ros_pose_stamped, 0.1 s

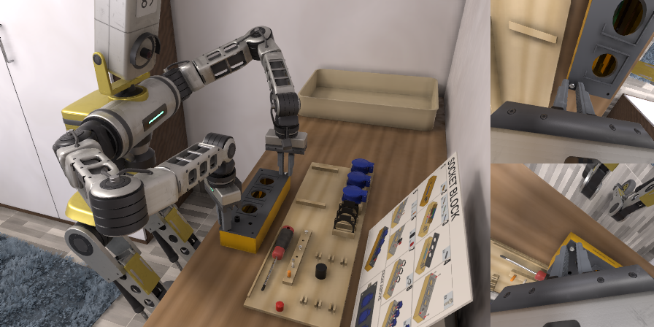R 341 -119 70, 0 0 -100, -72 69 0, 16. L 423 156 69, 0 0 -100, -100 -3 0, 16. Base. Camera 675 -836 707, -31 80 -51, 94 34 -4
right_pose: {position: {x: 0.3405, y: -0.1188, z: 0.0701}, orientation: {x: 0.392, y: -0.920, z: -0.002, w: 0.000}}
right_gripper: {position: 0.0162}
left_pose: {position: {x: 0.4234, y: 0.1564, z: 0.0692}, orientation: {x: -0.718, y: 0.696, z: 0.000, w: 0.000}}
left_gripper: {position: 0.0156}
base: {forward: 0.0000, left: 0.0000, turn_left: 0.000}

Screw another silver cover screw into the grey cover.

right_pose: {position: {x: 0.3404, y: -0.1188, z: 0.0696}, orientation: {x: 0.391, y: -0.920, z: -0.002, w: 0.000}}
right_gripper: {position: 0.0002}
left_pose: {position: {x: 0.4236, y: 0.1562, z: 0.0694}, orientation: {x: -0.718, y: 0.696, z: 0.000, w: 0.000}}
left_gripper: {position: 0.0000}
base: {forward: -0.0001, left: 0.0000, turn_left: 0.000}
